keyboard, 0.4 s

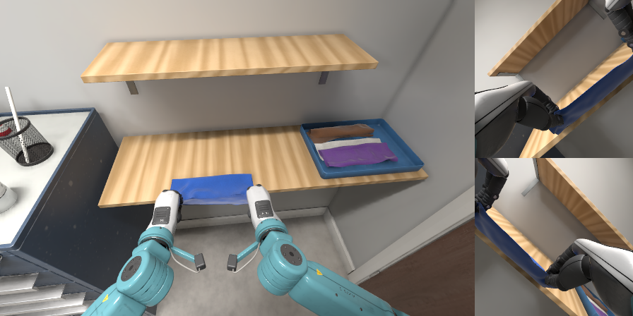R 39 502 306, -6 82 57, -9 -57 82, 0, tips 14 39 125, 20 48 125, 2 46 125. L -157 503 294, -5 82 57, 8 58 -81, 0, tips 16 -40 125, 21 -52 126, 5 -49 126. Base. Camera 563, 0 74 67, 100 0 0

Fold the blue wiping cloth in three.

R> a2 r5 w2 k10 l1 L> d1 r3 w2 k10 l1
